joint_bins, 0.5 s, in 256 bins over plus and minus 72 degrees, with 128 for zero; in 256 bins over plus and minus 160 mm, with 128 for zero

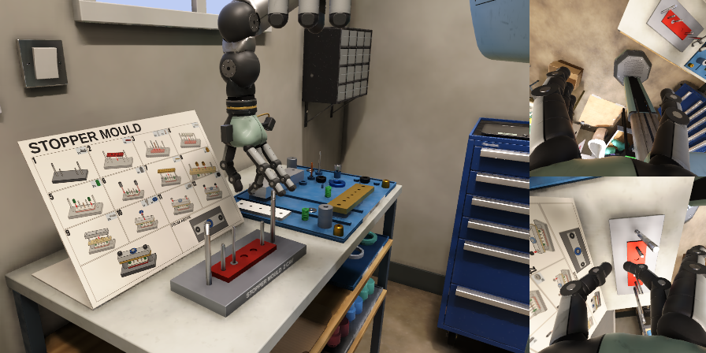R joints 89 26 -113 93 -66 1 4, 514 -126 144, -4 2 -100, -89 44 4, 16, tips 0 -18 145, 23 98 133, 0 16 147, -23 102 129. L joints 151 50 -125 136 -74 35 -100, 373 241 447, 0 0 -100, 0 -100 0, 126, tips 0 76 145, 23 -74 147, 0 -74 147, -23 -74 147. Torso joints 930. Base. Camera 355 640 418, 15 -94 -31, -99 -15 1

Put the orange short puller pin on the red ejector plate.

130 156 123 135 132 125 106 32 128 128 128 128 128 128 128 128 128 128 128 128 128 128 128 128 128 128 128 255 128 128 128 128 128 128 128 128 128 128 128 128 127 128 128 128
